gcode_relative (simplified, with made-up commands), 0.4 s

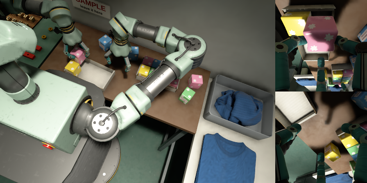R 409 -112 152, -1 0 -100, 44 -90 0, 92, tips 0 -54 147, 47 27 147, -47 27 147. L 391 105 125, -2 -19 -98, 91 40 -10, 61, tips 0 38 147, 33 -20 147, -33 -19 147. Base. Camera -80 -315 907, 44 8 -90, 36 -93 9

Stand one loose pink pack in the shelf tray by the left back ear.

T1 G91 G1 X85.5 Y-10.4 Z-13.0 A0.0 B0.0 C-22.9 S92.9
T2 G91 G1 X1.6 Y3.6 Z-19.7 A0.0 B0.0 C0.0 S58.3
